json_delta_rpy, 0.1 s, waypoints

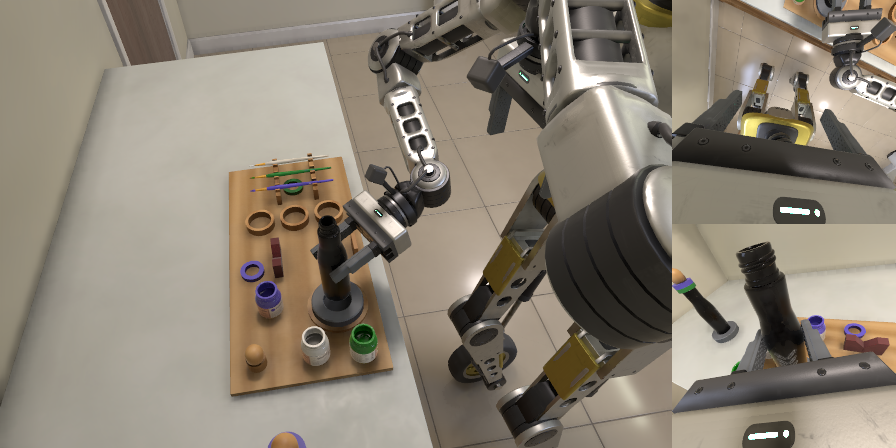R 438 -69 140, 92 27 -27, 28 -96 -1, 47. L 214 29 371, 0 0 -100, 0 -100 0, 110. Base. Camera 535 413 763, -16 -66 -74, -96 29 -5

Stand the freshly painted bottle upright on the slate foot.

{"right": {"position": {"x": -1.3, "y": 2.6, "z": -7.4}, "rotation": {"roll": 0.6, "pitch": -1.5, "yaw": 0.7}, "grip": 0.33}, "left": {"position": {"x": 0.0, "y": -0.5, "z": -0.6}}, "base": {"forward": 0.0, "left": -0.1, "turn_left": 0.0}}
